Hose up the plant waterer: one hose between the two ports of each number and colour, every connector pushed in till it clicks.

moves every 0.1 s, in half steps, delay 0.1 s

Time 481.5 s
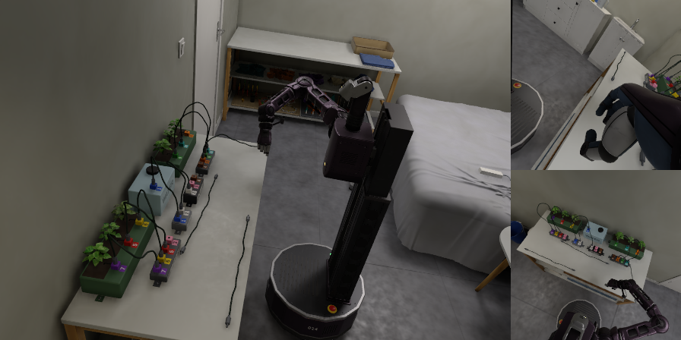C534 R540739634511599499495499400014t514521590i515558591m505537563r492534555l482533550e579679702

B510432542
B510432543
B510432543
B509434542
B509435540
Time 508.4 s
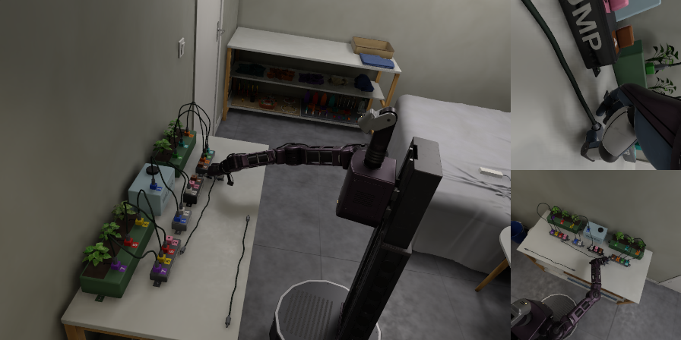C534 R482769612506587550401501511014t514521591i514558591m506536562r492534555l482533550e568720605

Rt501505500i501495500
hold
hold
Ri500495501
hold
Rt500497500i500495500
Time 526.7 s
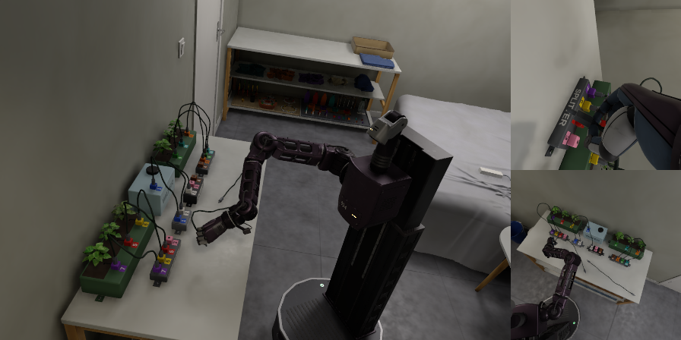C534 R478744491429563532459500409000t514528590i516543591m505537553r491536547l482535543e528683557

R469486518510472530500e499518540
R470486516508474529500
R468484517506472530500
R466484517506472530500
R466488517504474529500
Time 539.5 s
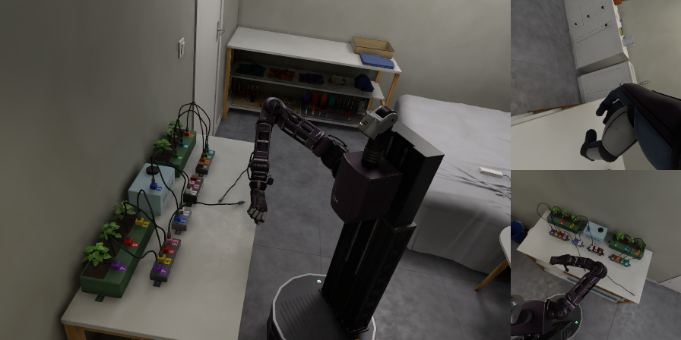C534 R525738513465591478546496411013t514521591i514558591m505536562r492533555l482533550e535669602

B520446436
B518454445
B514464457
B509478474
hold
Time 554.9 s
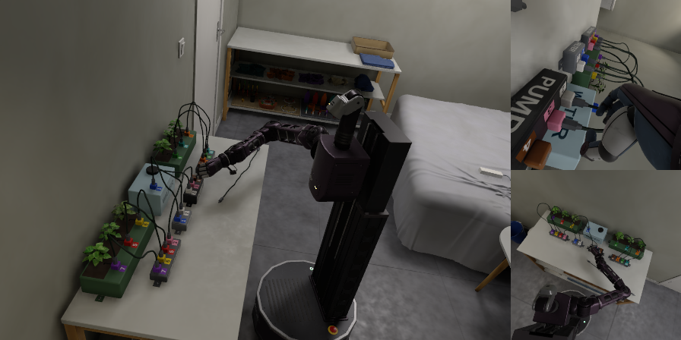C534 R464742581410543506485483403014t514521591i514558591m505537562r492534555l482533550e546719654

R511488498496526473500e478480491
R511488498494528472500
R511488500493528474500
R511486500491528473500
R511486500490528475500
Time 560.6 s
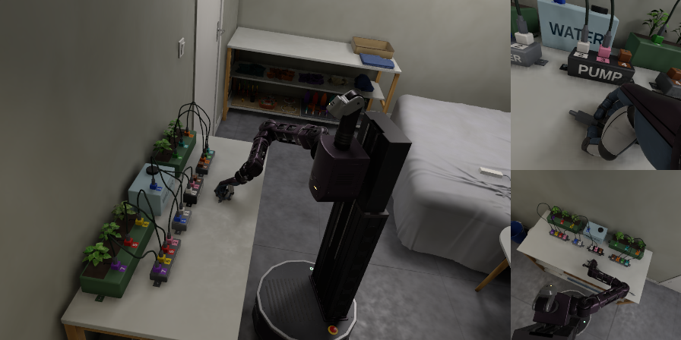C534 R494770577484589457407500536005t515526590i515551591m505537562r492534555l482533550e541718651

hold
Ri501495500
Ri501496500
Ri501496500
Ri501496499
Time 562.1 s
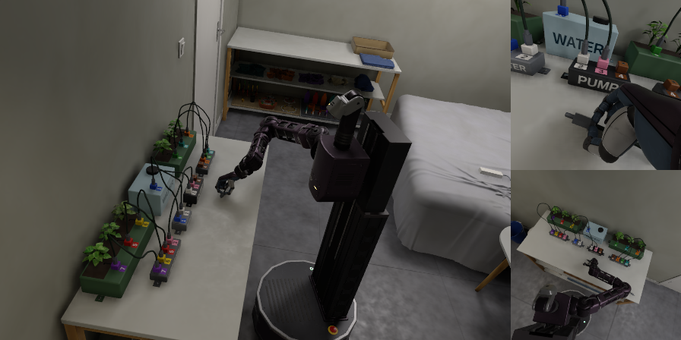C534 R493763578487589457405500530000t514526590i516542591m505537556r492534551l482534546e542715653

R486460518513464499500m500500498r500500498l500500498
R485462522516462498500
R481464527518462498500
R480470529520464499500t501509496i502491494m500501498r500501499l500501499
R479474533523466502500
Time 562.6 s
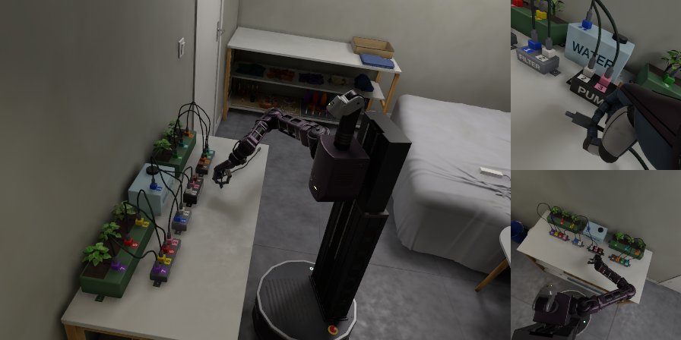C534 R490754584501594467400500499000t515526591i516541592m506537554r492534549l482533544e544705658

R481478533526468504500e502472505
R480480535528470505500
R480482535529472507500r499501499l500501500
R481484533531472508500
R481482533532474510500
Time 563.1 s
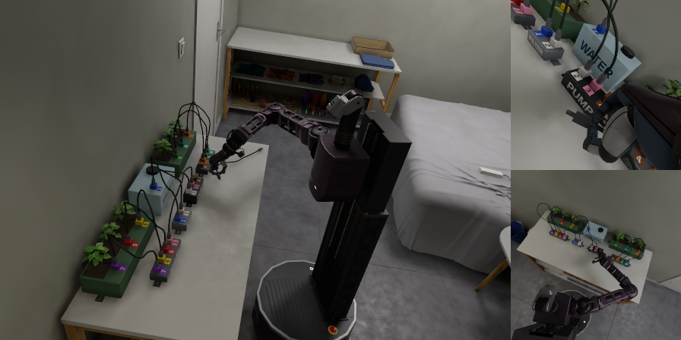C534 R484749594503599490404500473001t515526591i516541592m506538552r492535548l482535543e545699659

R481482531532476512500
R481484531533478515500
R481484531535480516500
R484484530535482516500
R485484528534484517500
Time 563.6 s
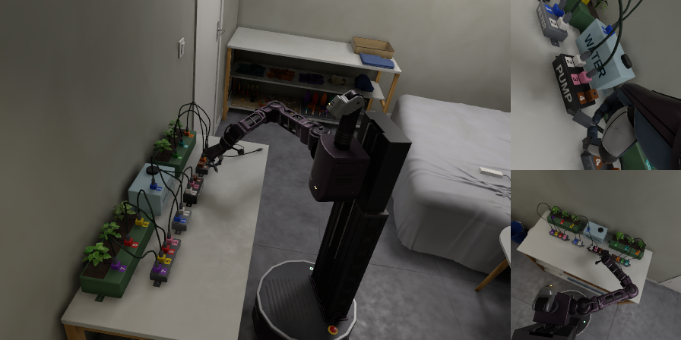C534 R479744604491598519411500454001t515526591i516541592m506538552r491535547l482535543e545697659

R485484527533484519500
R485486527533486521500
R485486527533488521500
R485488527534488524500
R486492525534488524500
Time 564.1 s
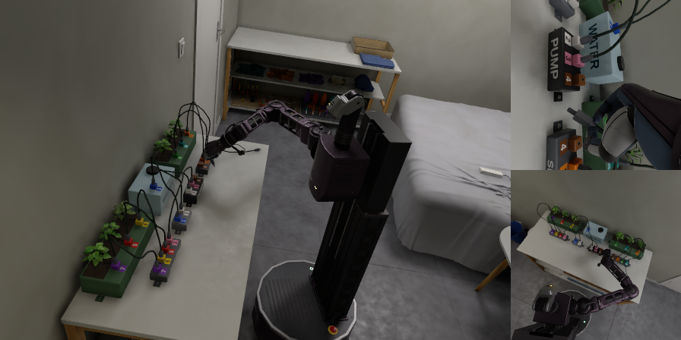C534 R474741612471585543417500444001t515526591i516541592m506538552r491535547l482535543e546696660

R484496524532490523500
R484500524533492526500
R483504521533492526500e500504500
R484506519531494525500
R484508519531494525500
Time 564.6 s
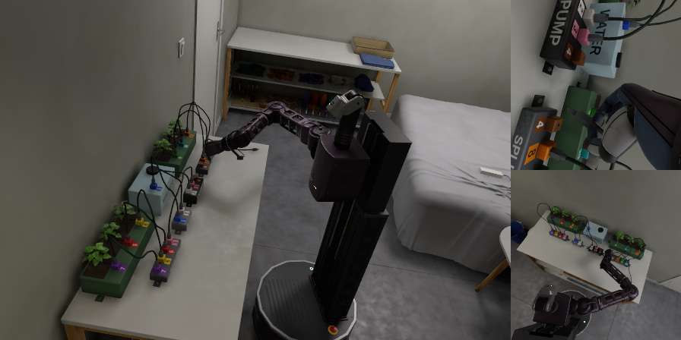C534 R470740618452564560422500437001t515526591i516541592m506538552r491535547l482535543e546698660

R487512516529496524500
R486514514527496523500
R487512510526496523500
R490510509523496519500
R493508508519498518500
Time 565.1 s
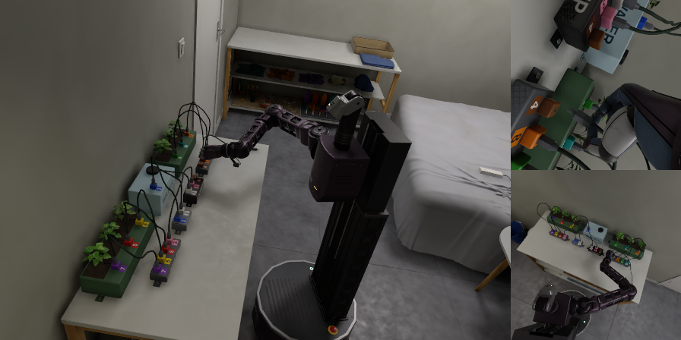C534 R465742623439536570425500434001t515526591i516541592m506538552r491535547l482535543e545702659

R493506506514498514500
R497504503510498508500
R497502501507500505500
hold
hold
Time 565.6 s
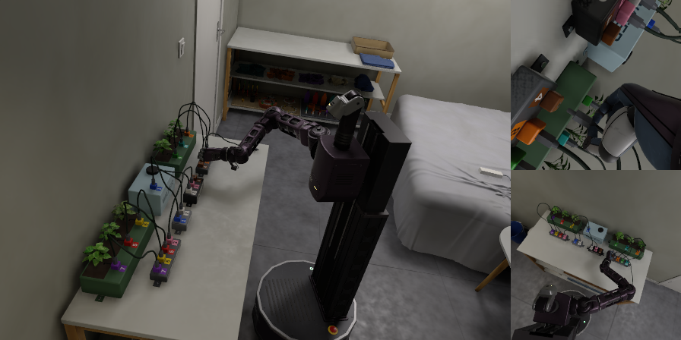C534 R463743625435521573426500433001t515526591i516541592m506538552r491535547l482535543e545704658

hold
hold
hold
hold
hold
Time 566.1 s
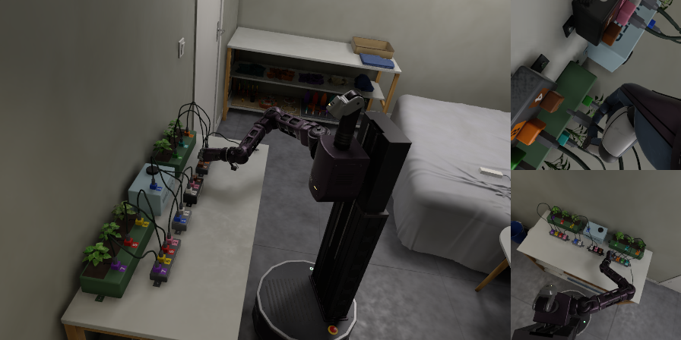C534 R463743625435521573425500433001t515526591i516541592m506538552r491535547l482535543e544704658

hold
hold
hold
hold
hold
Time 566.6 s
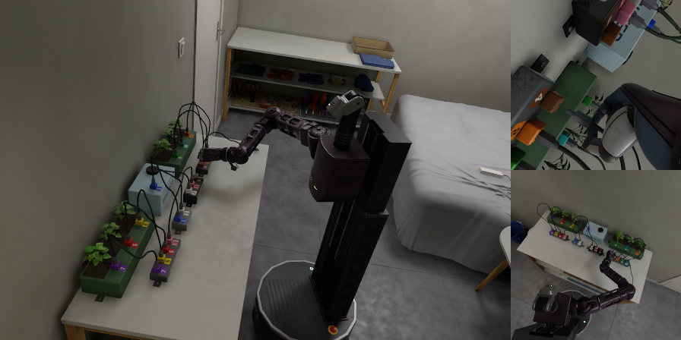C534 R463743625435521573425500433001t515526591i516541592m506538552r491535547l482535543e544704658

hold
hold
hold
hold
hold
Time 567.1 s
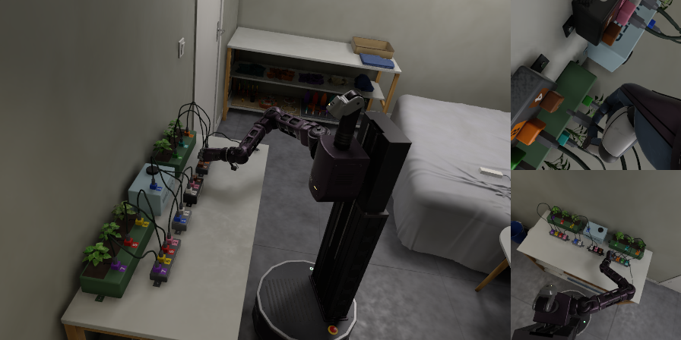C534 R463743625435521573425500433001t515526591i516541592m506538552r491535547l482535543e544704658

hold
hold
hold
hold
hold
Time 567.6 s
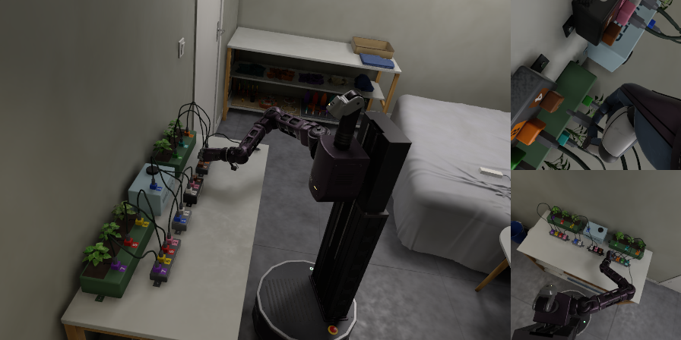C534 R463743625435521573425500433001t515526591i516541592m506538552r491535547l482535543e544704658

hold
hold
hold
R497502501497498503500
R492506505494498504500
R492510505494500504500
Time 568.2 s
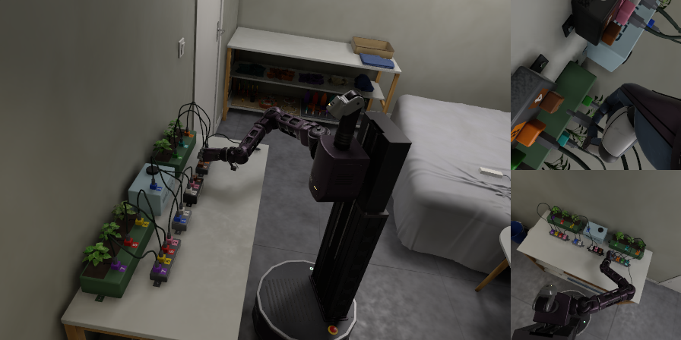C534 R463743625434522572426498433001t515526591i516541592m506538552r491535547l482535543e545705658

R492508503497500503500
R498506499
R500502500
hold
R501498498
hold
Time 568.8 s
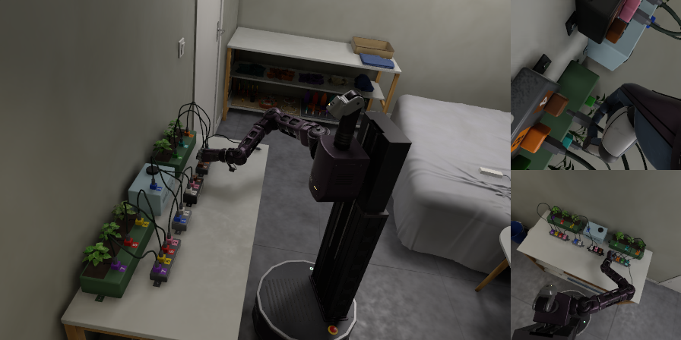C534 R461745626434522572426496433001t515526591i516541592m506538552r491535547l482535543e544706658

hold
R501500498494500498500
R501502498491500495500
R501504498
R501506498499500497500
R501510498
R503512499
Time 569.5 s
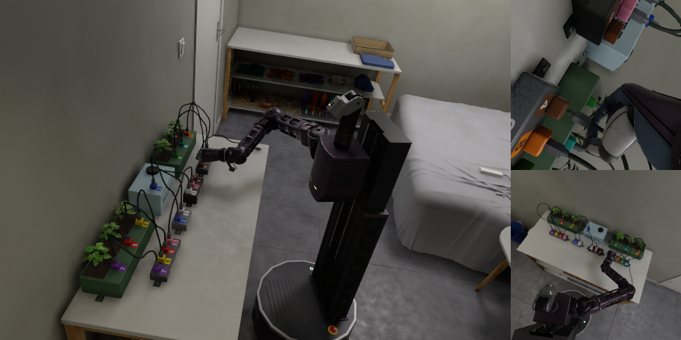C534 R461746626434527571426495433001t515526591i516541592m506538552r491535547l482535543e545705658

R503514499
R503516499t501510496i502490493r500501500
Rt502512495i503489492
Rt502513494i503487491
R500508500t502515492i503486489
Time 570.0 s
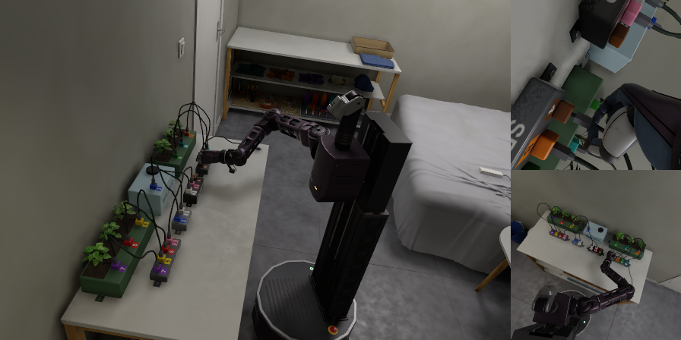C534 R461748625434526571426495433001t514526591i516542592m506538552r491536547l482535543e544706658

Rt503516492i504485488
Rt503518490i504483486
hold
hold
R501512503
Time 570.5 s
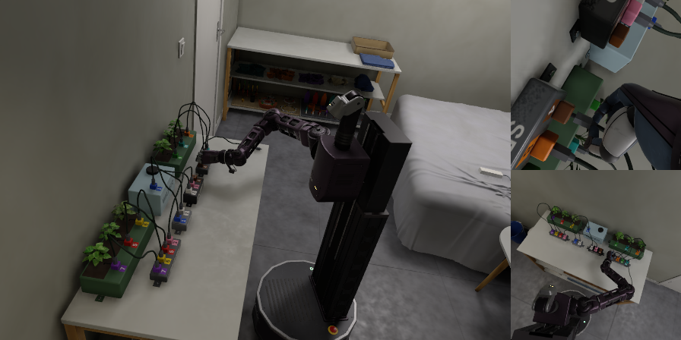C534 R461748625434526570426495433000t513527590i516541591m506538552r491536547l482535543e544706658

R501518503
R503522503
R503524503
R503528503
R502530501
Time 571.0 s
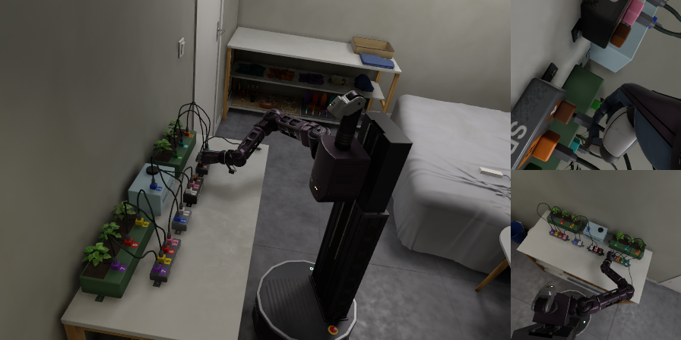C534 R461749626434526571426494433000t513528590i516542591m506538552r491536547l482535543e544707657

R502528501
R502526501
hold
hold
hold
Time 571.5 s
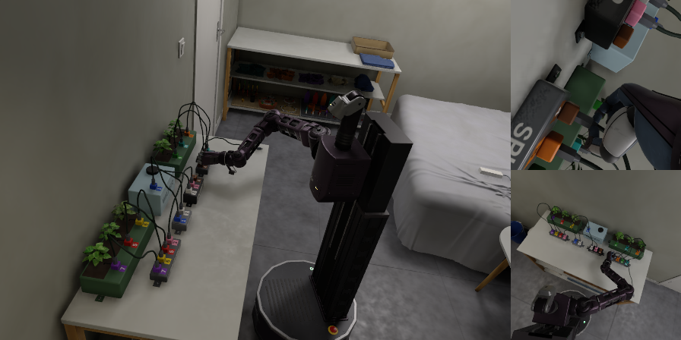C534 R461750626434526571426494433000t513528590i516542591m506538552r491536547l482535543e544708657

R500516500
R500504500
R501498498
R501494498
R501494498
hold
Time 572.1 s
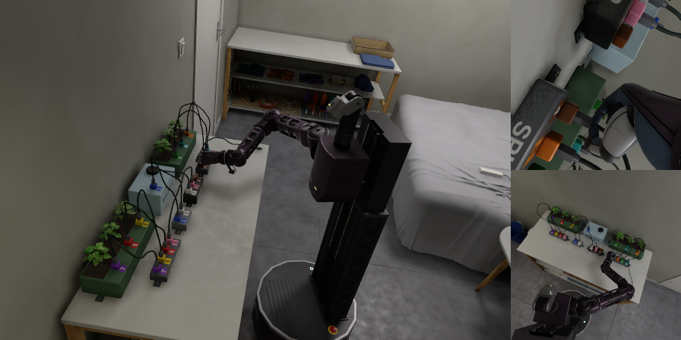C534 R461750626434527570426495433000t513527590i516541591m506538552r491536547l482535543e544707658

hold
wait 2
Rt503515492i503486489m500500501
Rt502507497i501497495m500500503r500498502l500500501
Rt501498500i499511500m500499507r500498507l501499504
Rt501494501i498516500m500499506r500499505l501498504
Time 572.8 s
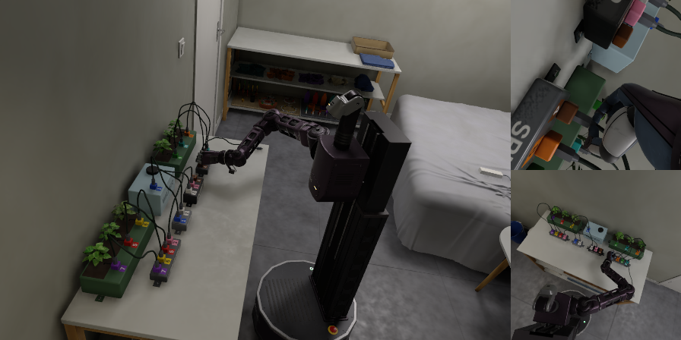C534 R461750626434527571426495433000t514527590i516541591m506538553r491536548l482535543e544707658

Rt500492502i498517501r500500503
Rt499494500i498510500m500500504r500500502
Rt499498499i499503500l500500501
Rt500501499i500499500l500500501
R507496494r500500502l500500501
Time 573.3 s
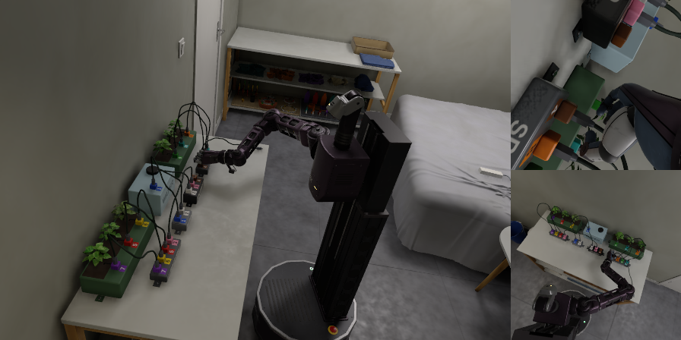C534 R461749626434527571426495433015t514520591i514559591m506537561r491534554l482533547e544707658

R515492484l500500501
R522488476498500499500l500500501
R525484473495498496500l500500501e501488503
R526482478491498490500
R522482481484496485500
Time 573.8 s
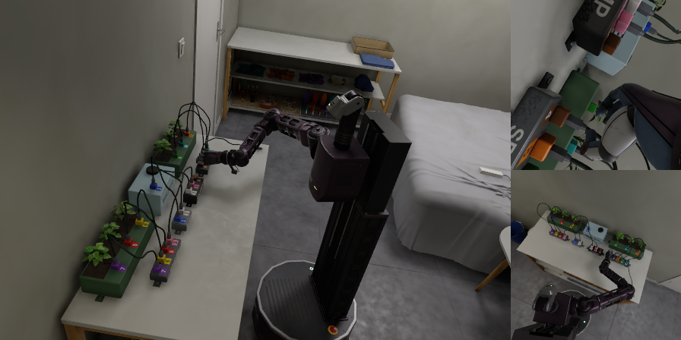C534 R465747622434528570426495433013t514521590i514558591m506537562r491534556l482533549e545706658

R522480483480496479500
R522474481475494475500
R525472480474492473500
R528472479472490472500
R531474476472488472500
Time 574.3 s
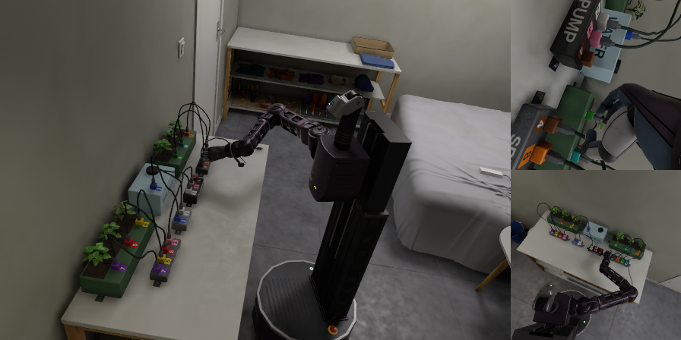C534 R471743617439552560428496430013t514521590i514558591m506537562r491534556l482533549e549700662

R534480472474488473500
R536484473477488472500
R537488471477486472500
R539490470477484472500
R542494469477482470500
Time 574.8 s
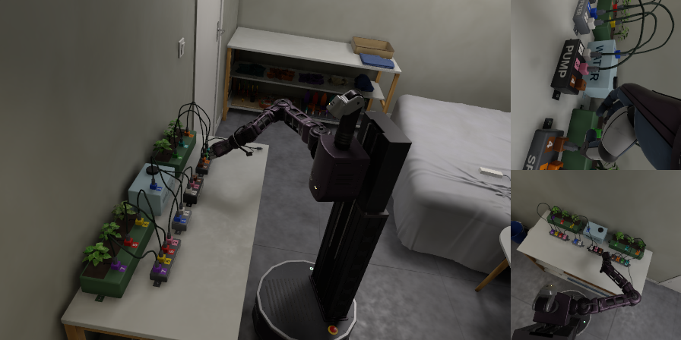C534 R478739611448575542435497424013t514521590i514558591m506537562r491534556l482533549e554695665

R542498469479480471500
R543500467481478471500
R545500468484476470500
R545500466486476471500
R546500464487474472500
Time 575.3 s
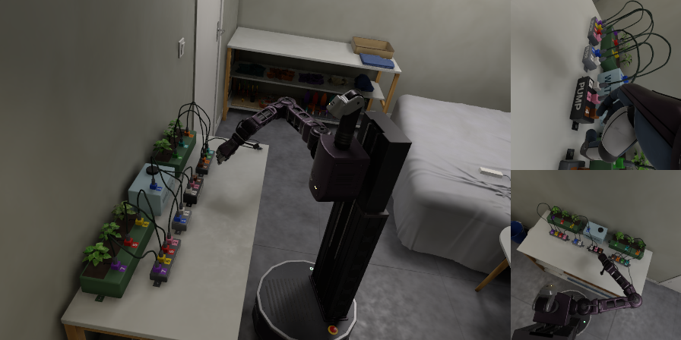C534 R491738602466592517449497414013t514521590i514558591m506537562r491534556l482533549e558693667

R546500464489472474500
R546500464490470475500
R546500464492468476500
R546500464494466476500
R546500464497464480500
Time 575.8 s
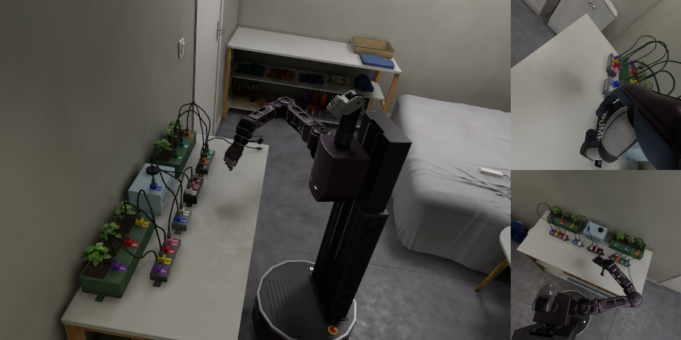C534 R502738594483599503469498405013t514521590i514558591m506537562r491534556l482533549e556693666

R546500464498464482500
R546500464499464485500e470496484
R546502464501462485500e468494483
R545500466502460488500e467498481
R539500470502466490500e470502482
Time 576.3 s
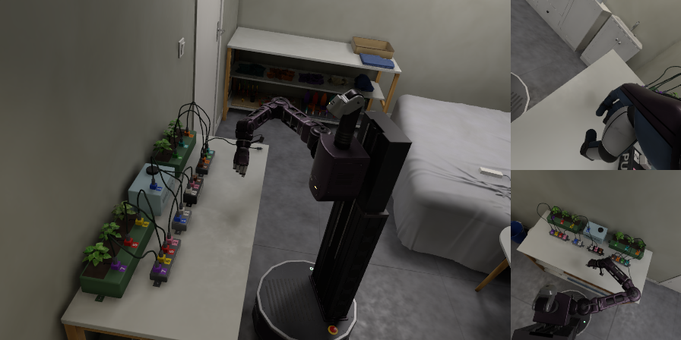C534 R514739585499600499500499400013t514521590i514558591m506537562r491534556l482533549e549693662

R531500476502472494500e475502486
R521500485501482496500e484500492
Re493500495
hold
hold
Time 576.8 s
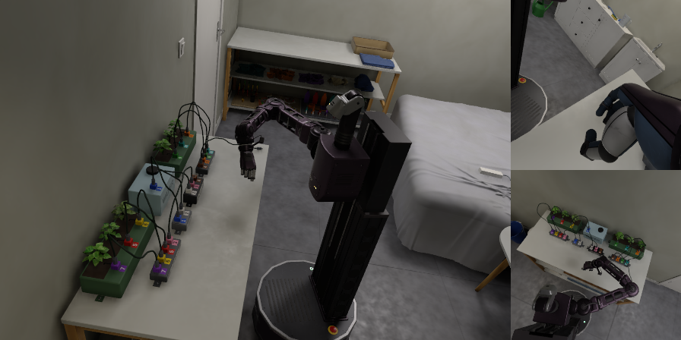C534 R522739580505600501525499403013t514521590i514558591m506537562r491534556l482533549e543693658

B499498500
B498493501
B497485502
B495476502
B493467503
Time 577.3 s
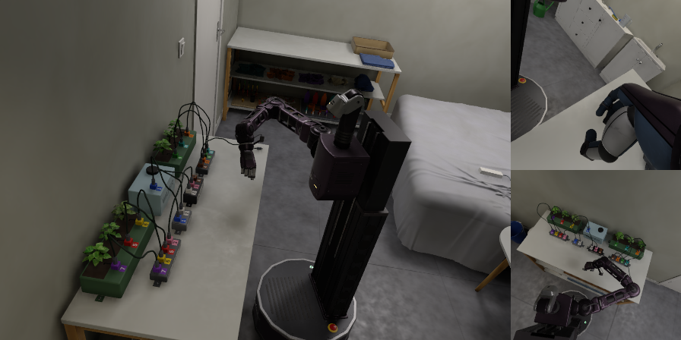C534 R522739583505600501525500403013t514521590i514558591m506537562r491534556l482533549e543693661

B491460504
B489454505
B488448505
B487443505
B486439505
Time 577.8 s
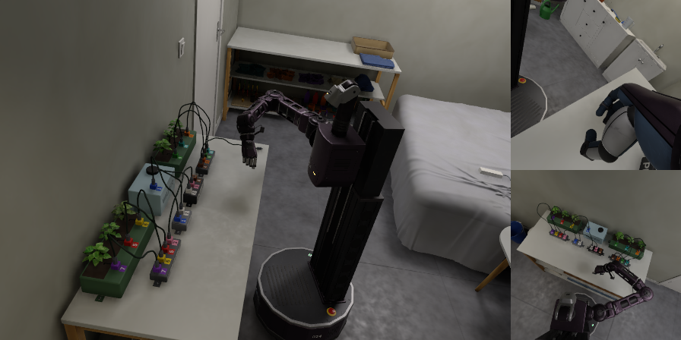C534 R522739606505600501526499403013t514521590i514558591m506537562r491534556l482533549e543693682

B486437506
B486435506
B486435506
B486437506
B486437506
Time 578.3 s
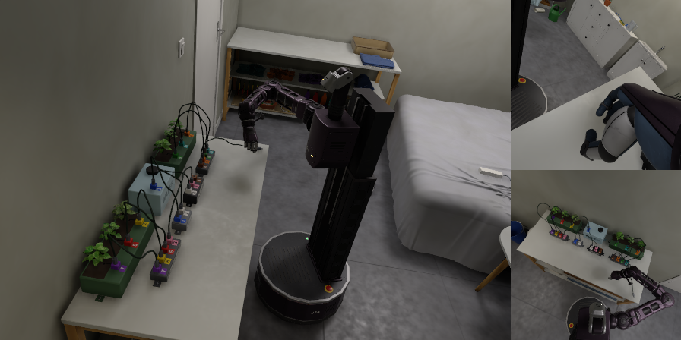C534 R523739638505600501528499404013t514521590i514558591m506537562r491534556l482533549e542693714

B486440506
B487443505
B488449505
B490455504
B491461504
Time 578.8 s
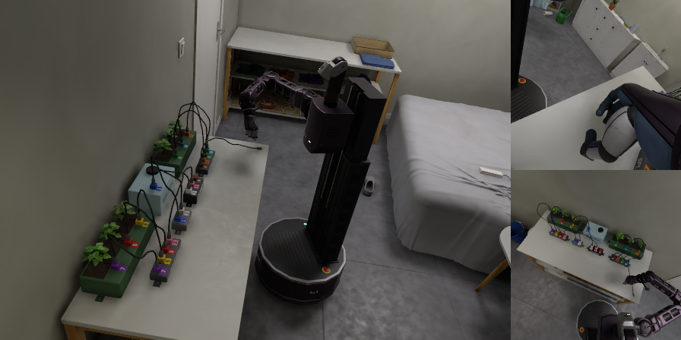C534 R523739667505600501530499405013t514521590i514558591m506537562r491534556l482533549e540693744

B493469503
B495477502
B497485502
hold
hold
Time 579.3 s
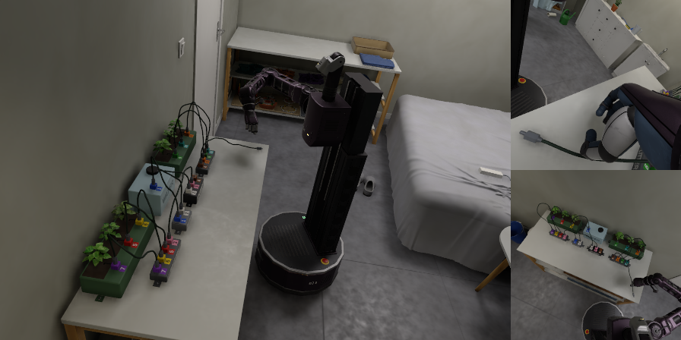C534 R523739679505600501531499405013t514521590i514558591m506537562r491534556l482533549e539693758

hold
hold
hold
R499512502502494494500
R499526502505488487500
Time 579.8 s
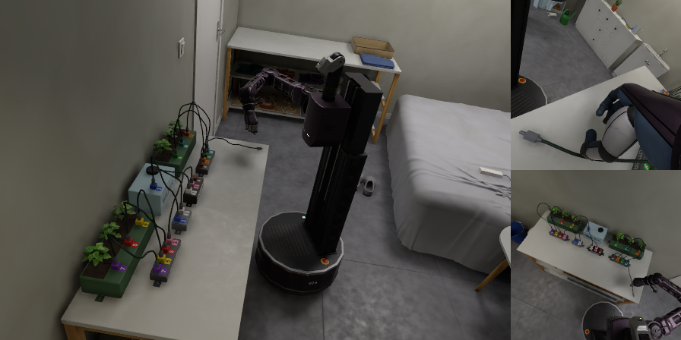C534 R522739679506600501531499405013t514521590i514558591m506537562r491534556l482533549e539693759

R504544506510484480500
R510556513510482480500
R522558521508486486500
R529552526
R527538523
